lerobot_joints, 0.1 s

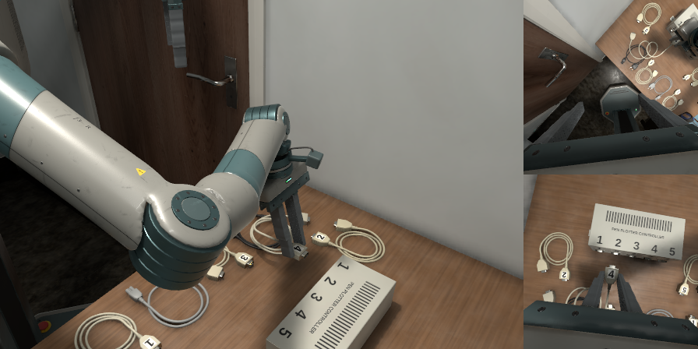R joints 55 41 -75 106 -132 95 -66, 587 -275 106, 16 -22 -96, -80 -61 0, 30. L joints 133 20 -124 129 116 -55 88, 426 76 402, 0 0 -100, 0 -100 0, 128. Torso joints 838. Camera 342 -934 763, 22 79 -57, 96 -26 0
{"right_j1.pos": 55.0, "right_j2.pos": 41.4, "right_j3.pos": -75.1, "right_j4.pos": 105.9, "right_j5.pos": -131.8, "right_j6.pos": 94.5, "right_j7.pos": -66.1, "right_grip.pos": 23, "left_j1.pos": 133.1, "left_j2.pos": 20.2, "left_j3.pos": -123.8, "left_j4.pos": 129.0, "left_j5.pos": 116.3, "left_j6.pos": -55.5, "left_j7.pos": 88.2, "left_grip.pos": 100, "t1.pos": 837.9}

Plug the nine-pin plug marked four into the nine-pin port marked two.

{"right_j1.pos": 51.6, "right_j2.pos": 41.5, "right_j3.pos": -76.8, "right_j4.pos": 100.5, "right_j5.pos": -135.3, "right_j6.pos": 88.1, "right_j7.pos": -67.9, "right_grip.pos": 14, "left_j1.pos": 133.1, "left_j2.pos": 20.2, "left_j3.pos": -123.8, "left_j4.pos": 128.9, "left_j5.pos": 116.3, "left_j6.pos": -55.6, "left_j7.pos": 88.2, "left_grip.pos": 100, "t1.pos": 838.0}
